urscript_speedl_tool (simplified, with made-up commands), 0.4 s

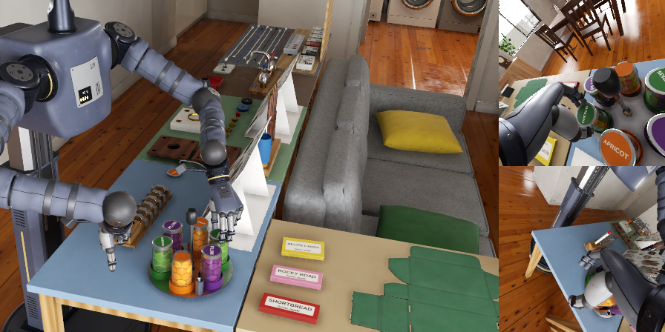R -274 862 1109, 0 100 0, -32 0 95, 66, tips 15 6 124, 24 87 126, 7 87 125, -10 41 66, -21 39 60. L -19 917 1304, -1 100 -3, -44 2 90, 46, tips 15 -13 124, 24 -75 126, 7 -74 125, -10 -43 56, -22 -42 51. Base. Camera 1034, 3 48 88, 100 -7 0

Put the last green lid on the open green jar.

right: speedl(in_tool([0.000, 0.000, 0.000, 0.00, 0.00, 0.00]), a=5)
right: rq_move(78)
right: set_thumb([0.000, 0.000, 0.000])
right: set_index([0.000, 0.000, 0.000])
right: set_middle([0.000, 0.000, 0.000])
right: set_ring([0.000, 0.000, 0.000])
right: set_little([0.000, 0.000, 0.000])
left: speedl(in_tool([-0.001, 0.000, 0.004, 0.00, 0.00, 0.00]), a=5)
left: rq_move(124)
left: set_thumb([-0.006, 0.049, 0.006])
left: set_index([0.003, -0.029, 0.003])
left: set_middle([0.000, -0.027, 0.005])
left: set_ring([0.000, 0.002, 0.000])
left: set_little([0.000, 0.000, 0.000])
set_base([0.000, 0.000, 0.000])
